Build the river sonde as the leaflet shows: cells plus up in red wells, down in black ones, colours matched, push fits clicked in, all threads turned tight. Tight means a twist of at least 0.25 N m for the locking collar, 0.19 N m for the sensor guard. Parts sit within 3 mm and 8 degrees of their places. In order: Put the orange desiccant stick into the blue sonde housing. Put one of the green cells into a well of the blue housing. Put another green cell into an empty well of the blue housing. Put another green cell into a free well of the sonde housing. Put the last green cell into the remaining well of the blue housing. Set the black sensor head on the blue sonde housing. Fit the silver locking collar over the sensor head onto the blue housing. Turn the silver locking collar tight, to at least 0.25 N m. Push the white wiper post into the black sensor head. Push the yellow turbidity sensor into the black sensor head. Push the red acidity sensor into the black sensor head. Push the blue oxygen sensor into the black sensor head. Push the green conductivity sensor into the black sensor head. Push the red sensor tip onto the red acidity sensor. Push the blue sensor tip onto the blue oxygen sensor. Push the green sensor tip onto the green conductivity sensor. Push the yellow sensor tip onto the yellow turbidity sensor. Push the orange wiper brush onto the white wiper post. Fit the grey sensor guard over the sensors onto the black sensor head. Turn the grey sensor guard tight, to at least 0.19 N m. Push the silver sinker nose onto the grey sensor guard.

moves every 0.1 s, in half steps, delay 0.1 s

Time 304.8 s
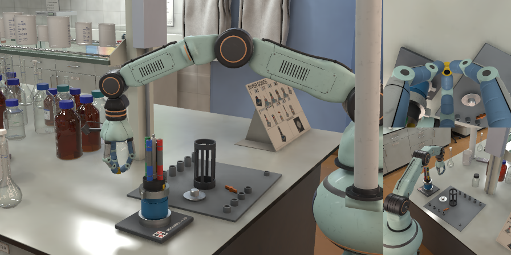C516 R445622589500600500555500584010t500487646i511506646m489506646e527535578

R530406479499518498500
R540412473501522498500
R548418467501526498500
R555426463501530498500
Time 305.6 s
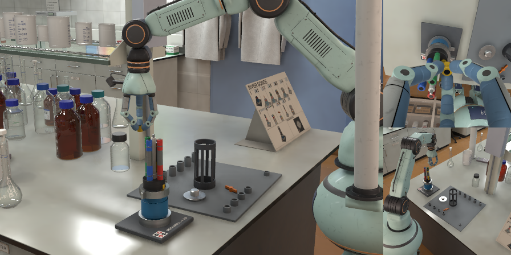C516 R464588576499600500582501557010t500487646i511506646m489506646e548503572

R547496469499526498500
R533520478501518498500
R515530489501510498500
R505530497
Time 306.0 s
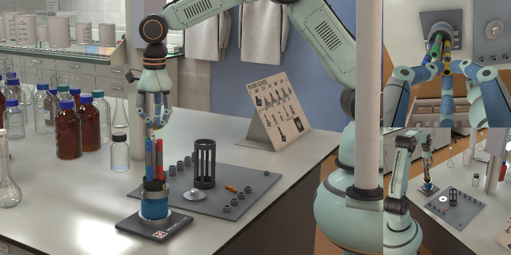C516 R474587570499600500592500540010t500487646i511506646m489506646e556495569

R500520500
hold
hold
hold
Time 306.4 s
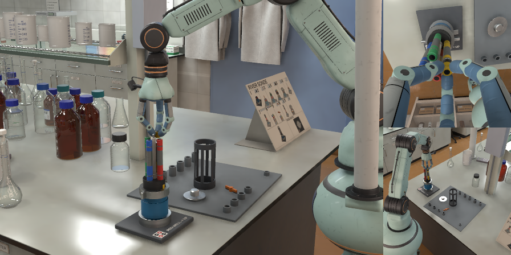C516 R475591569500600500592500539010t500487646i511506646m489506646e555496569

R500500500500504500500
R500502500500508500500
R502502501499508502500i484492490m515490491
R502502501499508502500
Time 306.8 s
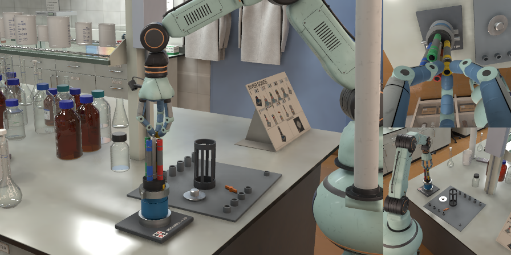C516 R475591569500600500594500535010t500487646i511506646m489506646e555496569

R502502499500510500500
R501504498500510500500
R500502500500508500500
R502502501500508500500
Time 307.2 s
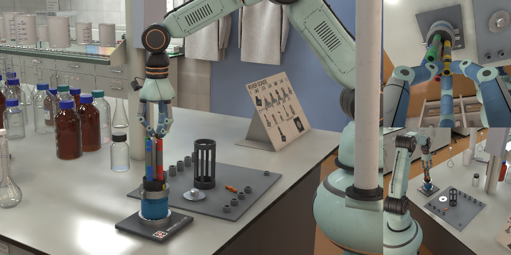C516 R475592569499600500596501529010t500487646i511506646m489506646e556496569

R502506501
R500512500
R498516499
R500518500
